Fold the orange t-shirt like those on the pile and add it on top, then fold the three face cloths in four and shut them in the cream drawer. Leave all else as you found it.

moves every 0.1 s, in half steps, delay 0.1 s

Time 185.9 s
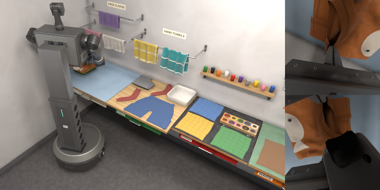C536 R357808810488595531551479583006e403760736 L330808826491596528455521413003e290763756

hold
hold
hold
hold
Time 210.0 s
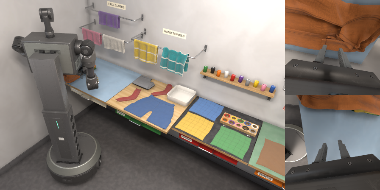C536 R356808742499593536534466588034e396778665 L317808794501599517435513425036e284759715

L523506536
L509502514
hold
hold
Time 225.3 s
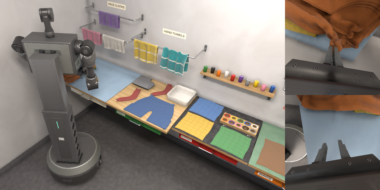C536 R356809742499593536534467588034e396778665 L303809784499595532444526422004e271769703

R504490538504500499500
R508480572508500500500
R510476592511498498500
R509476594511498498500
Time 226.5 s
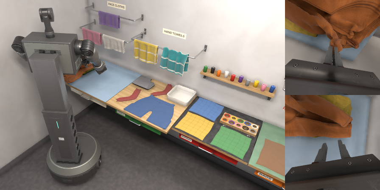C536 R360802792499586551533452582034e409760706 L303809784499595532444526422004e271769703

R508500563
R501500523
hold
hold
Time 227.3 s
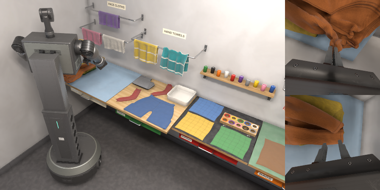C536 R361802802499585553532450580034e410753715 L303809784499595532444526422004e271769703

hold
hold
hold
R494532519491500504473
R488560536484500509500
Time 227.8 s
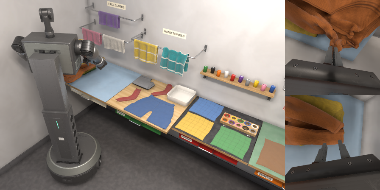C536 R361802802499585553532450580034e410753715 L303809784499595532444526422004e271769703

R488560534486500507500
R492542519
R494530507500498502500
R495524505502498502500
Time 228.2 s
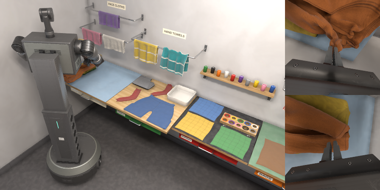C536 R359813808496589546534458584004e402748721 L303809784499595532444526422004e271769703

R490514510503498505500
R482506516505496505500
R479500520507496506500
R477498519507496506500
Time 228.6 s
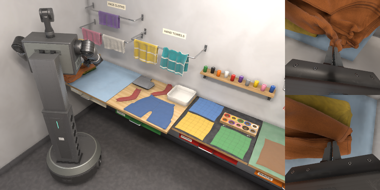C536 R357816810492588548533457584004e399747722 L304809784499595532444526422004e271769703

R477496519507496506500
R477496519507496506500
R480498518507496504500
R480496518507496504500
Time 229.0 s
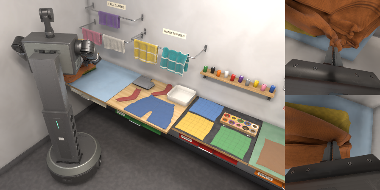C536 R352816814487585551533455583004e395745723 L303809784499595532444526422004e271769703

R480494518507494506500
R480492518507494506500
R480492516507494506500
R478492516507494506500
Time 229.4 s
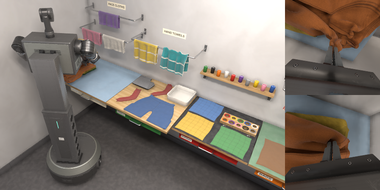C536 R348815818483582555531452582004e392743725 L303809784499595532444526422004e271769703

R477486519507494506500
R475480521509492506500
R472476522508492508500
R477478519508492508500
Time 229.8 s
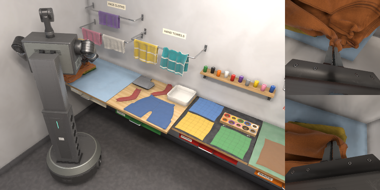C536 R343812822477578558530449581004e388740726 L303809784499595532444526422004e271769703

R485482513
hold
hold
hold
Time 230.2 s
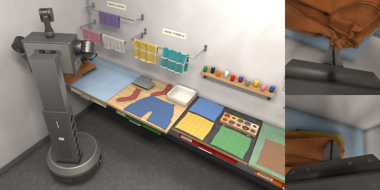C536 R340809824472575560529447580004e386738728 L303809784499595532444526422004e271769703

hold
R500500500
R502500500
hold
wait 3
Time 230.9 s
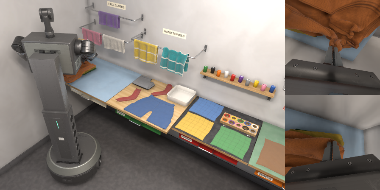C536 R340809824472575560529447580004e386738728 L303809784499595532444526422004e271769703

hold
L518494502498502500500
L537488506497506497500
L547484509497506495500
L547484509497506495500
L545484510498506498500
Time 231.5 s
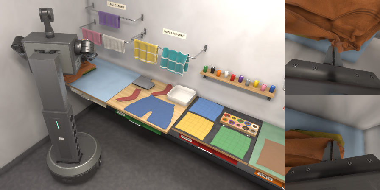C536 R340809824472575560529447580004e386738728 L309807785502595531442526423004e276767705

L543486510498506498500
L527492506498504498500
L512496501
hold
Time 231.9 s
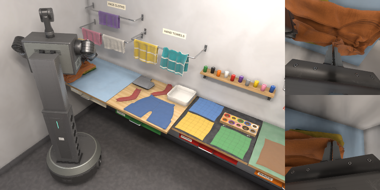C536 R340809824472575560529447580004e386738728 L317804787505595529440526425004e281765708

hold
hold
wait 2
R500498500 L500502500
Re515514499 L500510500e500510500
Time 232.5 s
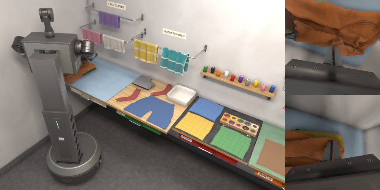C536 R340809824472575560529447580004e386738728 L317804787505596529440526425004e281765708

Re521526499 L500518500e502520498
Re525538498 L500528500e502530498
Re525540498 L502532500e502534498
R500498500e525542499 L500538500e500538500
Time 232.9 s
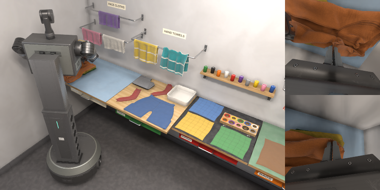C536 R340809824472575560529447580004e389742728 L318808787505596529440526425004e281768708

Re522542501 L500538500e502540500
Re520538502 L500538500e500540500
Re516536502 L500538500e500538500
R502500500e514530503 L500532500e500534500
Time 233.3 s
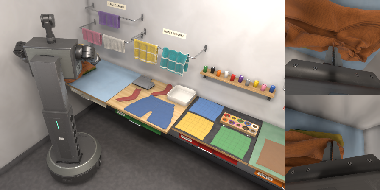C536 R340809824472575560529447580004e394750728 L318816787505596529440526425004e281776708

Re510524502 L500526500e500528500
L500518498e500520500
R498500500 L500510498e500510500
hold
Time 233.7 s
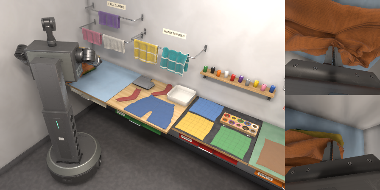C536 R340809824472575560529447580004e396756728 L318821787505596529440526425004e281782708

hold
hold
hold
R497502505502498500500
R493504511506496501500
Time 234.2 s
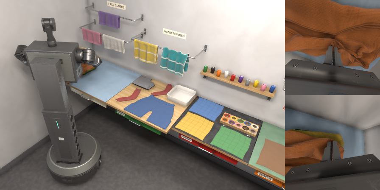C536 R340809824472575560529447580004e396756728 L318822787505596529440526425004e281782708

R490504516506496501500
R490504516506496501500
R490502516506496501500
R493506515506496501500
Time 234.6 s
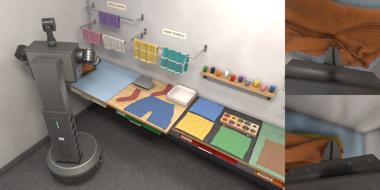C536 R338810827469572562527444579004e393754729 L318822787505596529440526425004e281782708

R491506514506496501500
R489508512508496502500
R491508514508496502500
R491508514508496502500
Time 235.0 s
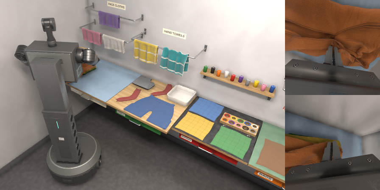C536 R336811830467569564525441577004e390752730 L318822787505596529440526425004e281782708

R491506514508496502500
R491508510508496502500
R494504507
hold
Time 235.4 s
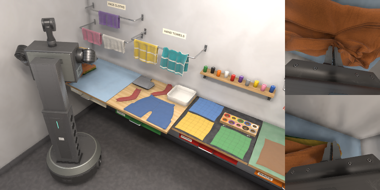C536 R334813833464565567524437574004e385750731 L318822787505596529440526425004e281782708

hold
hold
L507500504500500500526
L513500507
L511500507
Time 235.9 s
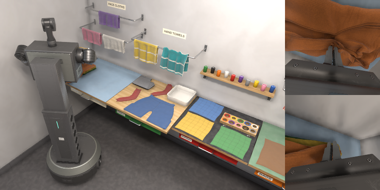C536 R334813833464565567524437574004e384749731 L318822787505596529440526425004e281782708

hold
hold
hold
hold
R500496500e498494500 L500496500
